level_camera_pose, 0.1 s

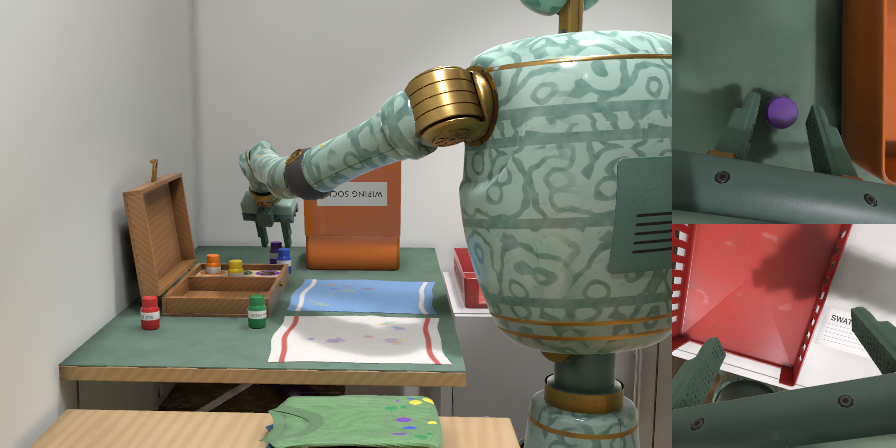R 473 244 1935, -11 97 23, 90 0 43, 110. L -131 344 1976, 11 86 50, 97 2 -24, 41. Base. Camera 399, 0 15 99, 100 0 0
R618561734489597523590500543110 L467586744511586550597502476041 B500500500

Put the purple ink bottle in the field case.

L467586744511586550597502476034
